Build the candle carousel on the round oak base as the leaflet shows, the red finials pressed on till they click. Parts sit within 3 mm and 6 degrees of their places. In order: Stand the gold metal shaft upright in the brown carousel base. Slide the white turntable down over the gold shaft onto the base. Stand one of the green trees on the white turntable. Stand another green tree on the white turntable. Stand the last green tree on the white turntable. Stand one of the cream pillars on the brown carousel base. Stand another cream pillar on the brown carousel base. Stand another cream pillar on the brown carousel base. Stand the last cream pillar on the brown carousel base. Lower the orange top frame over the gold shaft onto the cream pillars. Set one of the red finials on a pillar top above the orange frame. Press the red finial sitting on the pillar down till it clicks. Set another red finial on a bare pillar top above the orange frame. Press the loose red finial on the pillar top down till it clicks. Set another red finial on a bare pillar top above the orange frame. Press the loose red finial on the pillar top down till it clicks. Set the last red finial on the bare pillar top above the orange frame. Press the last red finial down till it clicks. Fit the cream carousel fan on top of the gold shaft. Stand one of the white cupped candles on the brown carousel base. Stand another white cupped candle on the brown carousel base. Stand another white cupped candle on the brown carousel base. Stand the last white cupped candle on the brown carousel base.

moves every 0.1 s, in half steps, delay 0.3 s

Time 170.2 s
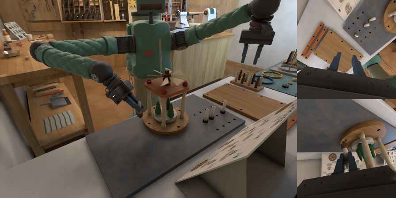C530 R494596389571566476532500595012e352553476 L607557422500600500410500543035e664507536

R516500498
R508498500
hold
hold
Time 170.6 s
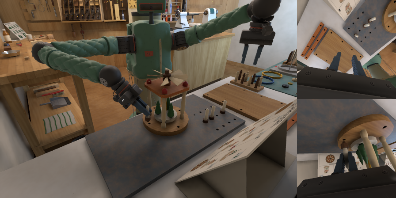C530 R500598387571566476532500595012e357553472 L607557422500600500410500543035e663507536

hold
hold
hold
hold
R502496504
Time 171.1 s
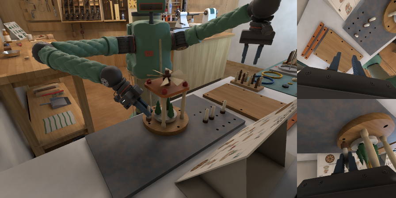C530 R501598387571566476531500595012e357553471 L607557422500600500410500543035e664507536

R504496504
hold
R502496502
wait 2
R502502502
R502510502
R502512502
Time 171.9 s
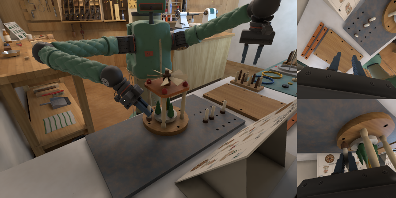C530 R501598387571566476531500595012e357553471 L607557422500600500410500543035e664507536

R500508502
R500506504
R500506504
hold
